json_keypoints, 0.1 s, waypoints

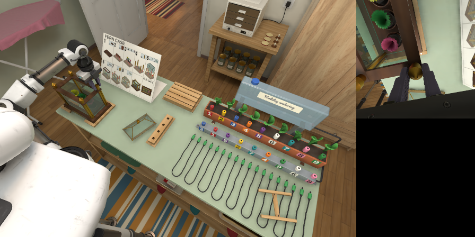R 695 238 193, 0 -1 -100, 97 -23 0, 24. Base. Camera 155 -369 916, 54 15 -83, 29 -96 1
{"arm": {"points": [694.1, 238.4, 312.8, 673.3, 242.7, 192.7, 715.8, 232.9, 192.9]}, "base": [0.0, 0.0, 0.000]}

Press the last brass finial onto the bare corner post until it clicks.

{"arm": {"points": [694.3, 238.8, 314.7, 669.1, 243.8, 194.6, 720.3, 231.6, 194.9]}, "base": [0.0, -0.2, 0.000]}
